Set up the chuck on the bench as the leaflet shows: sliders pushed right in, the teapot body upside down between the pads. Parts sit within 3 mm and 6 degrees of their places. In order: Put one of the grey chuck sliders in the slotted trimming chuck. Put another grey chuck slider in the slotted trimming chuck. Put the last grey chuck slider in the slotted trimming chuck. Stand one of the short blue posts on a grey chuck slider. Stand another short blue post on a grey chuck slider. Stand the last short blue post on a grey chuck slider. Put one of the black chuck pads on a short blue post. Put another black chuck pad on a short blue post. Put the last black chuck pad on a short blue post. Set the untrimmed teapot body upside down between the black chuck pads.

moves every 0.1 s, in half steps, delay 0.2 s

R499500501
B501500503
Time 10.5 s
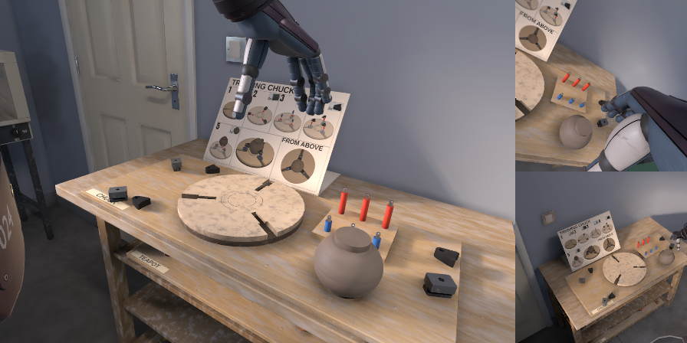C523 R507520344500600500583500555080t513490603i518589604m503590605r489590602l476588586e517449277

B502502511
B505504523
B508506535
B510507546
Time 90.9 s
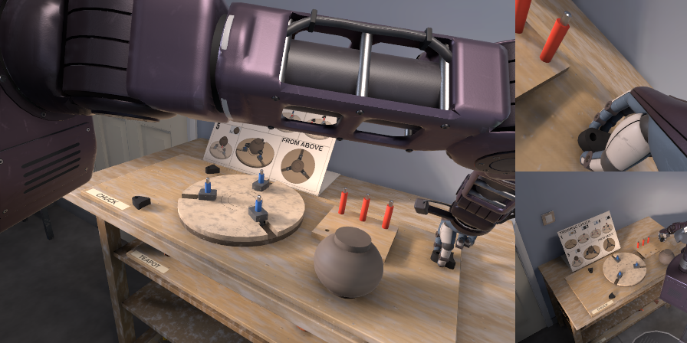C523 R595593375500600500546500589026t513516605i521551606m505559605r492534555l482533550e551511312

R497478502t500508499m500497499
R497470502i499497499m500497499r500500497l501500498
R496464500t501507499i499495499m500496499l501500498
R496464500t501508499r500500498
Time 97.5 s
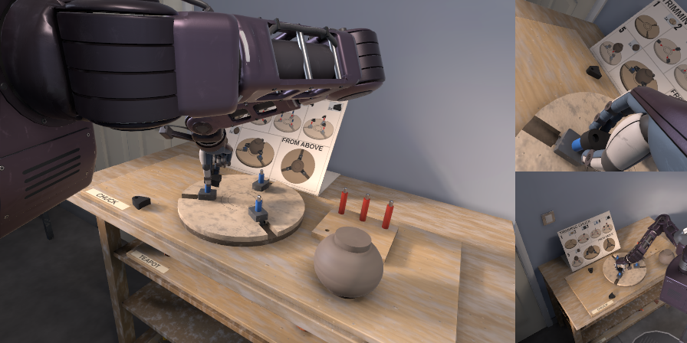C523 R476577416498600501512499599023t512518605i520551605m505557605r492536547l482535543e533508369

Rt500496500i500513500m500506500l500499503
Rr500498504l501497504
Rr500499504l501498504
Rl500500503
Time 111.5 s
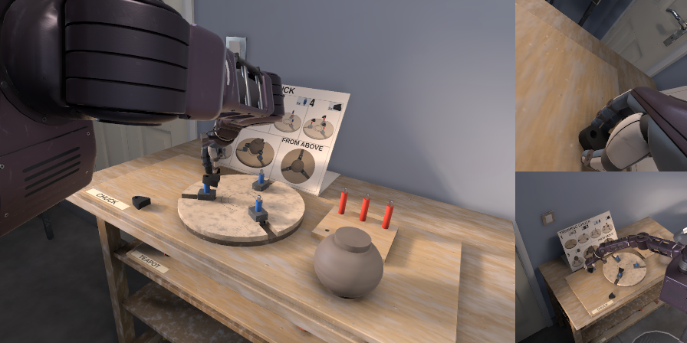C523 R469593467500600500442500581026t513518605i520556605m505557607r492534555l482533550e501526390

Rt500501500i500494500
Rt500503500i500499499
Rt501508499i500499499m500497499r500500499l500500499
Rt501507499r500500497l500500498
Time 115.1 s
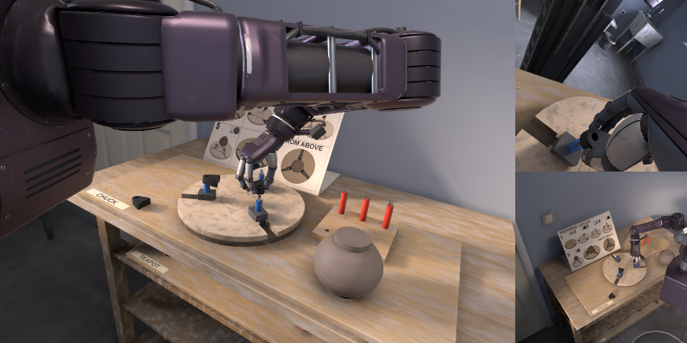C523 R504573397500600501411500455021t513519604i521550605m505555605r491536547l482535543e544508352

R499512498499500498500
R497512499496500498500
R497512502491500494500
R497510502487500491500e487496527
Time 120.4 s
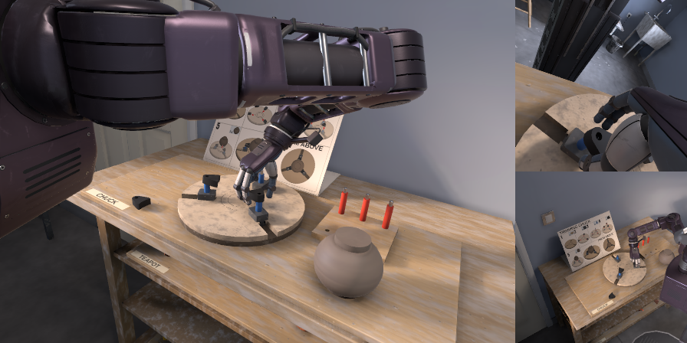C523 R504578397504600496413502451040t512513604i520566605m505566605r492534552l482533546e542508357

R470450505500494500500i500505500l500500501
R439458512501486502500r500500501l500500501e477458536
R408474520501480502500r500500501l500500501e460460561
R391488526501478502500l500500502e449482573
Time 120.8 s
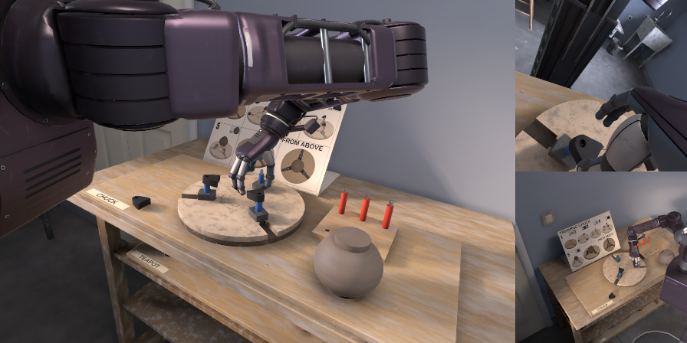C523 R501571398504600496414502449052t512507604i520572605m505571605r492533554l482533548e542506357

R384496526501476502500e439500576
R386498525502476503500e432504576
R387502524502476503500e425508573
R387508524502476503500e421510566
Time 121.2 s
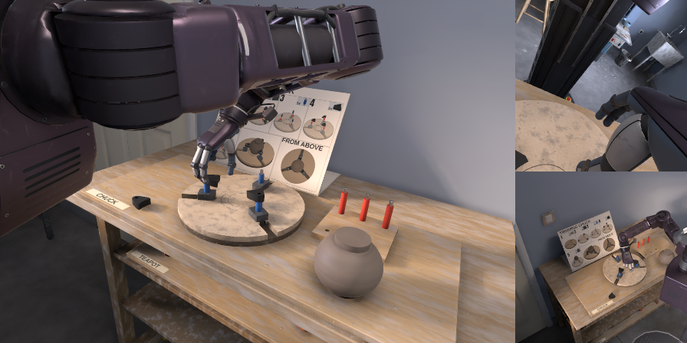C523 R479569403504600497424501436052t512507604i520572605m505572605r492533555l482533550e532501371

R387518524502476503500e411522565
R392532523502478503500e409532558
R395542521502480503500
R400546521502480503500
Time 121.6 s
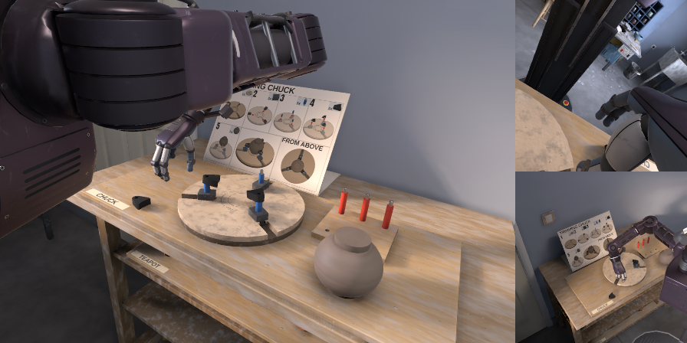C523 R457571409502600499436500424052t512507604i520572605m505572605r492533555l482533550e515503385

R410542519501482502500e404538532
R430532513501484502500e421526521
R455520507
R479508501503496501500
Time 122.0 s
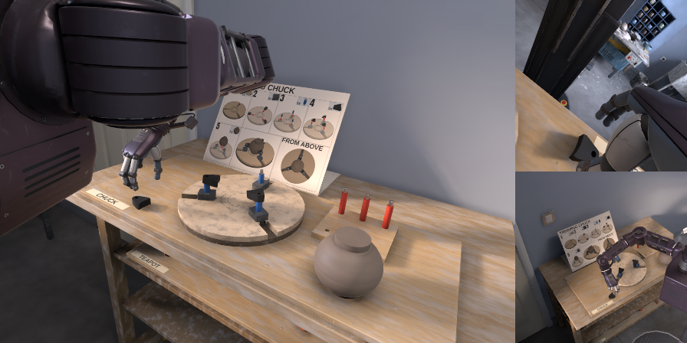C523 R436581413500600499447499415052t512507604i520572605m505572605r492533555l482533550e492513395

hold
hold
hold
hold
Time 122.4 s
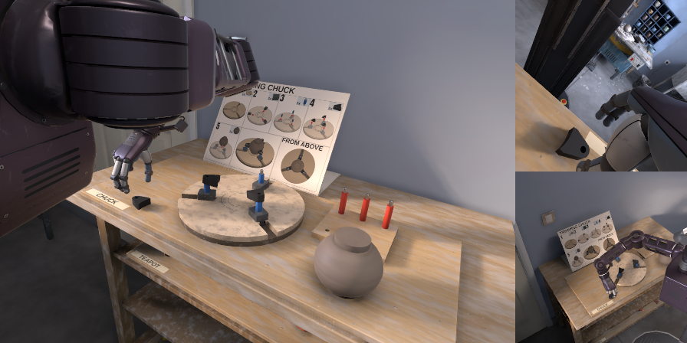C523 R434582414500600500449500414052t512507604i520572605m505572605r492533555l482533550e489514396

hold
R499524498t500505500i500495500m500495500
R501546497
R501556497t500505500i500495500m500495500
R499548498t500504500i500495500m500495500
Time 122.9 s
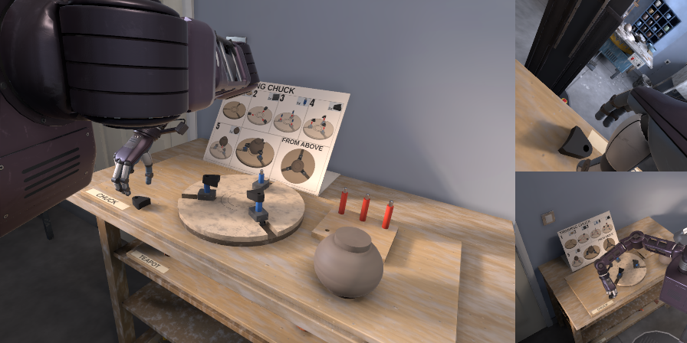C523 R434586414500600500449500414045t512510604i520568605m505568605r492533555l482533550e488517395

R497528499t500504500i500495500m500495500
R497510499t500504500i500495500m500495500
Rt500504500i500494500m500495500
Rt500504500i500494500m500495500
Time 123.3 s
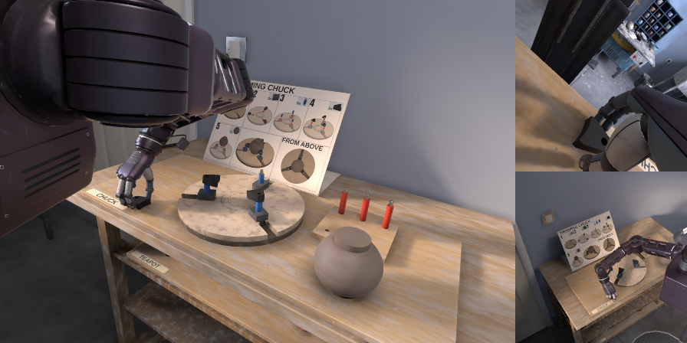C523 R434593414500600500449500414036t512514604i520563606m505563605r492533555l482533550e487522395

Rt500504500i500494500m500495500
Rt500504500i500494500m500495500
Rt500499500i500499500m500495500
Rt500499500m500495500
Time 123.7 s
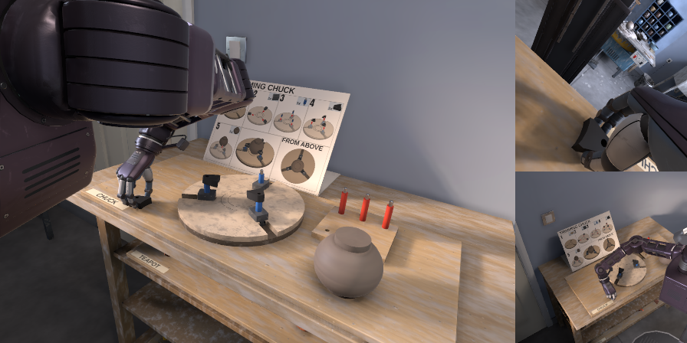C523 R434593414500600500449500414027t512517605i520557606m505557605r492533555l482533550e487522395

Rm500495500
Rm500494500
Rt501507499i500496499m500499499
Rt501509499i499495499r500501498l501500498
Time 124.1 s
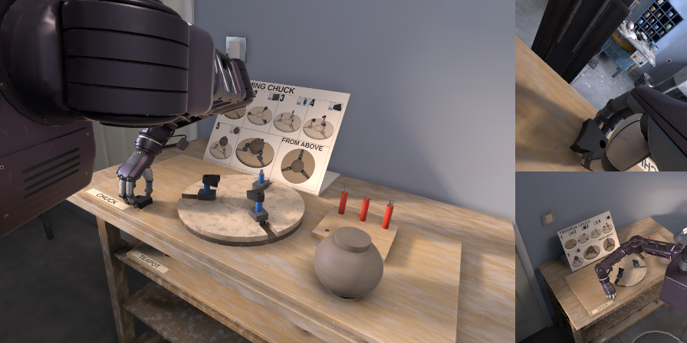C523 R434593414500600500449500414025t512516605i520557606m505551606r492533555l482533550e487522395

Rr500500497
Rm500498499
Rt501508499i500495499m500496499r500500498l500500498
R499492498t501508498m500496498r500500498
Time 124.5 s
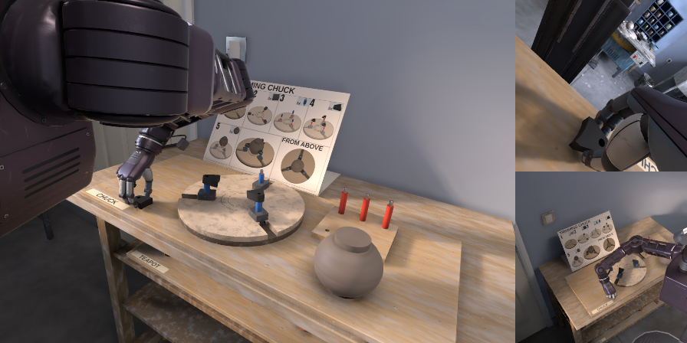C523 R434593414500600500449500414022t512519605i520556606m505552605r492534553l482533548e487522395

R499480498t501510498i499493499m500495499r500500498l500500498e504482502
R507466500500506500500t501511498r500500498l500500498e517470501
R521456503500514500500i499493498r500500498
R547446511500530500500m500495498r500500498l500501498
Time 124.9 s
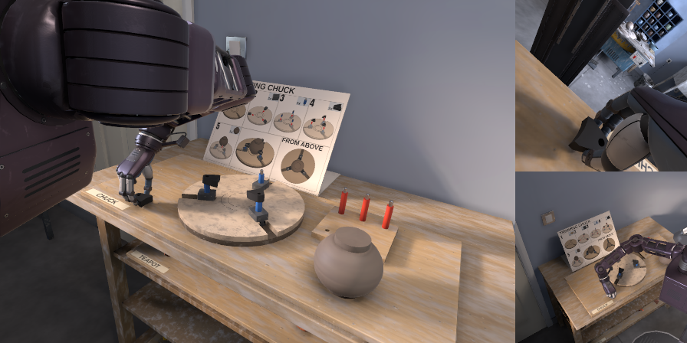C523 R434591414500600500449500414021t512519605i520555606m505551605r492533551l482533546e487521395

R574438517500548500500r500501498
R591432521500560500500t501512497e610446461
R599430522500564500500l500501499
R597440522498564501500t501514497i499493498r499501499
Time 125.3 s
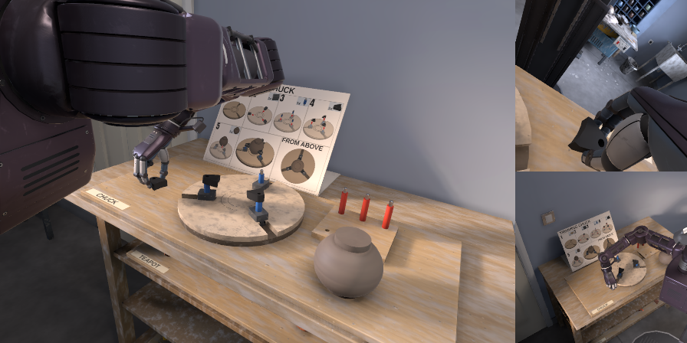C523 R448578417500600500425500434021t512519605i520555606m505550605r492534548l482534544e506510390

R595456523497564499500m500495497e584466442
R598472524499564498500e574472441
R598486524499564498500r500501499e565482442
R597496522500564500500e557492445
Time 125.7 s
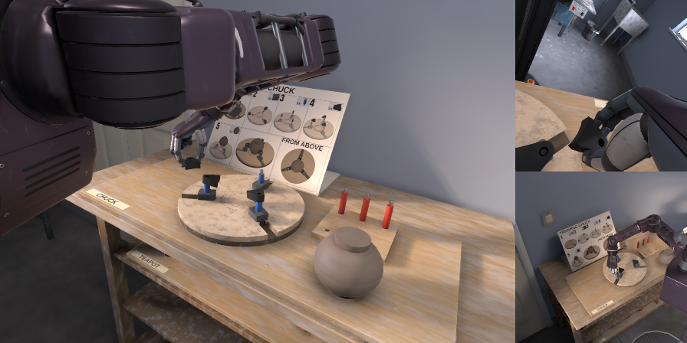C523 R466569421500600500405500469021t512519604i520555606m505550605r491535547l482535543e520504382

R595500523500564500500
R597502522499564498500
R598502524499564498500
R589504522501558497500
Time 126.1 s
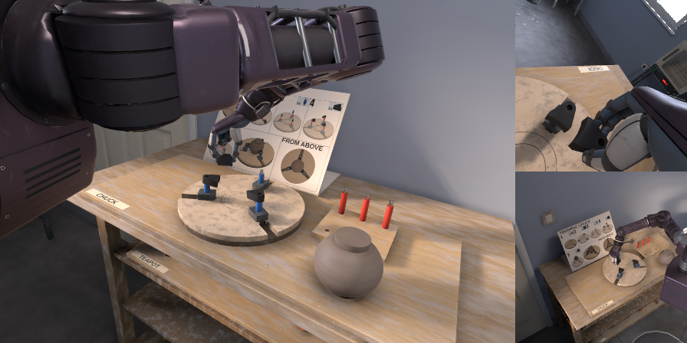C523 R486568426500600499401500514021t512519604i520555606m506551605r492536547l482535543e532501371

R576502519502550499500
R550502511502534499500
R522500505500518500500
hold
